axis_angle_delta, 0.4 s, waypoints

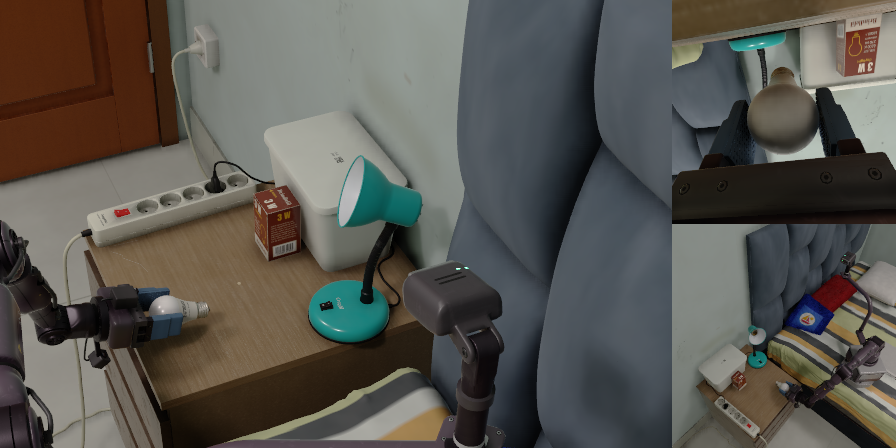R 508 86 26, 69 -69 -24, 70 71 -3, 55. Camera -603 -583 1260, 73 26 -64, 34 -94 2

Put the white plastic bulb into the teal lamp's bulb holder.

position: 3.8 -4.6 8.9; rotation: -0.50 0.87 0.02 25.4; gripper: 5.1
